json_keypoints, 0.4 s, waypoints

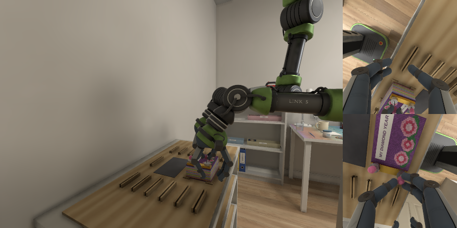R 416 136 118, 0 0 -100, -93 -38 0, 7, tips 0 -13 145, 12 12 147, -12 10 147. L 359 274 116, 0 0 -100, 92 39 0, 34, tips 0 26 146, 12 -25 147, -12 -25 147. Base. Camera 242 731 357, 48 -87 -11, -88 -48 -3
{"right": {"points": [415.6, 135.6, 238.2, 428.4, 140.8, 118.3, 403.3, 130.6, 118.2], "thumb": [0.0, -13.1, 145.1], "index": [11.5, 11.7, 146.7], "middle": [-11.5, 10.5, 146.6]}, "left": {"points": [358.7, 275.0, 236.5, 383.3, 285.0, 116.4, 333.8, 263.9, 116.5], "thumb": [0.0, 26.0, 145.6], "index": [11.5, -25.0, 146.7], "middle": [-11.5, -24.7, 146.8]}, "base": [0.0, 0.0, 0.000]}

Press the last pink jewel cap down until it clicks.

{"right": {"points": [415.6, 135.0, 240.6, 426.8, 139.6, 120.6, 404.8, 130.6, 120.6], "thumb": [0.0, -11.5, 144.6], "index": [11.5, 9.5, 146.0], "middle": [-11.5, 8.8, 146.1]}, "left": {"points": [358.7, 274.9, 236.5, 383.4, 284.9, 116.5, 333.8, 263.8, 116.6], "thumb": [0.0, 26.1, 145.5], "index": [11.5, -24.7, 146.6], "middle": [-11.5, -24.8, 146.8]}, "base": [0.0, -0.1, 0.000]}
